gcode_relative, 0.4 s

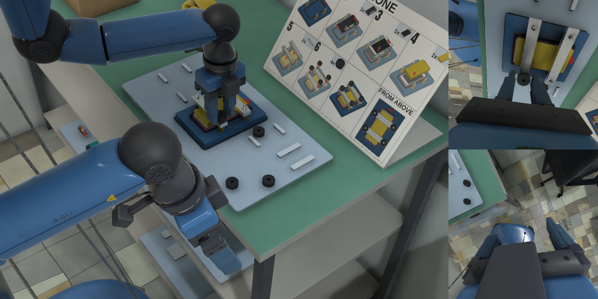R 369 -149 1025, 36 9 -93, 28 -96 2, 94. L 413 261 899, 0 0 -100, 86 50 0, 33. Base. Camera 324 -647 1723, 8 69 -72, 100 -10 1

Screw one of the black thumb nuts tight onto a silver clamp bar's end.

T2 G91 G1 X-0.3 Y-0.3 Z-0.3 A0.0 B-0.1 C51.6 S33.4
